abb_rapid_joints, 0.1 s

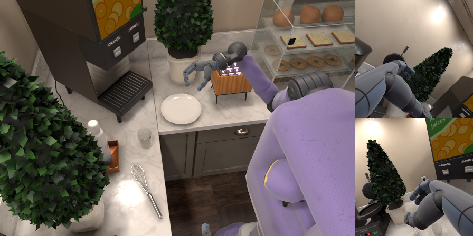R joints -15 30 59 131 84 -74 37, 327 -435 1330, 49 71 -51, 87 -47 18, 29, tips 17 19 105, 26 64 106, 7 64 106. L joints 31 28 -21 132 -140 53 -84, 453 82 1416, 19 -98 -11, -98 -18 -5, 83, tips 17 11 104, 26 -92 107, 7 -92 107. Torso joints 583. Camera 490 229 1996, -10 -62 -78, -99 15 1
T_ROB_R: MoveAbsJ [-14.9,29.9,58.7,131.1,84.4,-74.4,37.4], vmax, fine, tool0;
T_ROB_R: g_MoveTo 29.3;
T_ROB_R: Set_thumb [16.9,18.8,105.1];
T_ROB_R: Set_index [26.3,63.7,105.8];
T_ROB_R: Set_middle [7.2,63.7,105.8];
T_ROB_L: MoveAbsJ [31.1,28.1,-21.0,131.5,-139.5,53.4,-84.5], vmax, fine, tool0;
T_ROB_L: g_MoveTo 82.6;
T_ROB_L: Set_thumb [16.7,10.8,104.2];
T_ROB_L: Set_index [26.3,-91.7,106.6];
T_ROB_L: Set_middle [7.2,-91.7,106.6];
Set_torso [583.2];

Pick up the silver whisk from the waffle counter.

T_ROB_R: MoveAbsJ [-14.9,28.4,49.5,130.3,78.3,-70.7,28.2], vmax, fine, tool0;
T_ROB_R: g_MoveTo 38.4;
T_ROB_R: Set_thumb [16.3,12.7,105.2];
T_ROB_R: Set_index [26.3,66.9,106.1];
T_ROB_R: Set_middle [7.2,66.9,106.1];
